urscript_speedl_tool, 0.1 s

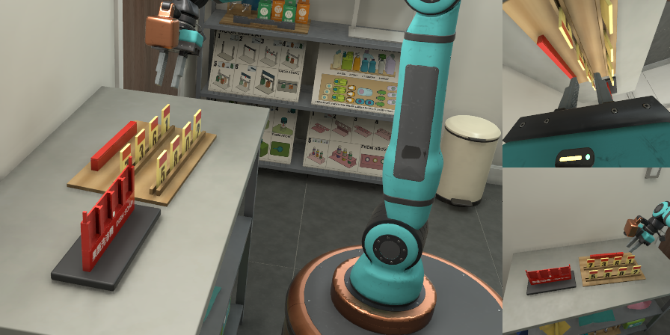R -151 509 1381, -14 86 -49, 95 -3 -32, 30. Camera 673, 4 46 89, 100 -8 0

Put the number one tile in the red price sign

speedl(in_tool([0.124, -0.034, 0.025, -0.02, -0.01, -0.07]), a=5)
rq_move(186)
